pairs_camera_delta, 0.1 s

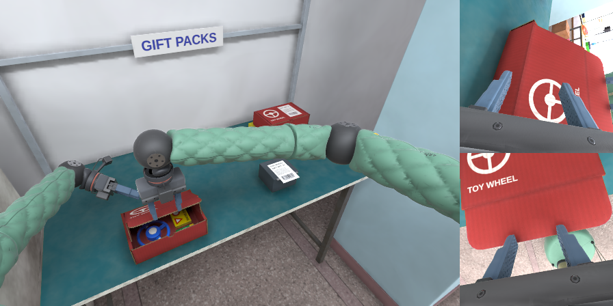R -171 155 713, -2 78 62, 88 -28 38, 56. L -314 140 882, 91 35 21, 31 -25 -92, 68. Base. Camera 773, 1 -79 -61

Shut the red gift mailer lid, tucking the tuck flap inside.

R: position x=+0 y=+0 z=+0 rotation rx=+0.9 ry=-0.4 rz=+0.5 | L: position x=+5 y=+2 z=+2 | base forward=+0 left=+0 turn_left=+0.0
